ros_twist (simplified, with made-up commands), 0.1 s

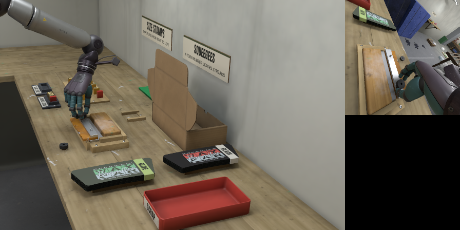R 586 37 67, 2 0 -100, -45 -89 -1, 30, tips 15 24 125, 24 69 125, 6 69 125, -10 40 66, -21 39 59. Base. Camera 685 -1385 631, 14 92 -37, 99 -13 4

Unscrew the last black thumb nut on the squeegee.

twist: {linear: {x: -0.005, y: 0.002, z: 0.006}, angular: {x: -0.01, y: 0.03, z: -0.09}}
gripper: {position: 0.030}
thumb: {thumb_x: 0.000, thumb_y: 0.000, thumb_z: 0.000}
index: {index_x: 0.000, index_y: 0.000, index_z: 0.000}
middle: {middle_x: 0.000, middle_y: 0.000, middle_z: 0.000}
ring: {ring_x: 0.000, ring_y: 0.000, ring_z: 0.000}
little: {little_x: 0.000, little_y: 0.000, little_z: 0.000}
cmd_vel: {linear: {x: 0.000, y: 0.000}, angular: {z: 0.00}}
